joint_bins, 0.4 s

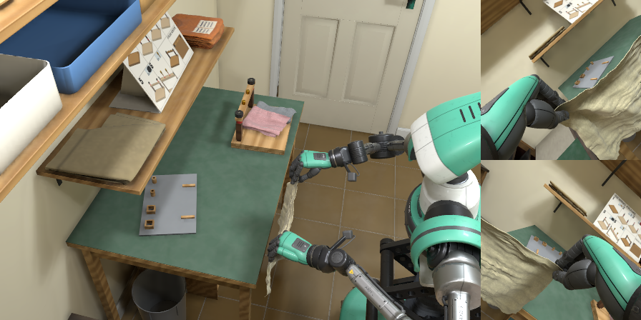R joints 43 41 -38 141 11 -81 48, 493 -81 222, 50 11 -86, 84 18 51, 0, tips 16 40 125, 23 50 125, 4 47 126, -12 47 122, -28 49 109. L joints 27 97 -21 140 34 -30 63, 494 213 219, 47 -17 -87, -81 31 -50, 0, tips 15 -40 125, 21 -50 126, 5 -49 127, -12 -47 122, -28 -49 110. Torso joints 197. Base. Camera 411 1000 1286, 18 -72 -67, -97 -24 0

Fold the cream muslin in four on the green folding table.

134 122 128 109 131 139 122 0 128 128 128 128 128 128 128 128 128 128 128 128 128 128 128 130 76 139 108 158 102 62 0 128 128 128 128 128 128 128 128 128 128 128 128 128 128 128 128 128 128 128
